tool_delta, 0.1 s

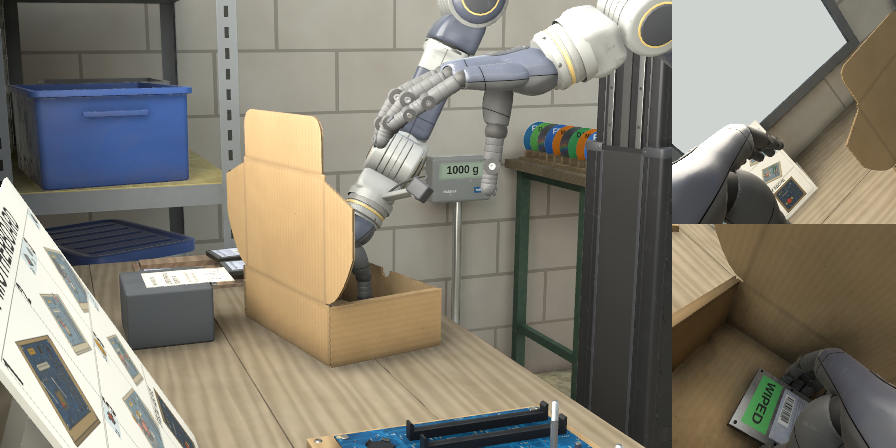R -3 348 1131, 4 100 -8, -87 -1 -49, 66, tips 15 6 124, 21 86 125, 4 87 125, -12 87 122, -28 83 109. L 99 103 856, -42 91 0, 91 42 -1, 96, tips 15 12 123, 21 -106 124, 4 -106 125, -13 -107 122, -28 -104 102. Base. Camera 1186, 0 19 98, 100 1 0

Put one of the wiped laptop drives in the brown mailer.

R501499502501500500503t500498500i500502500m500503500r500502500l500503500 L500500500 B500500500
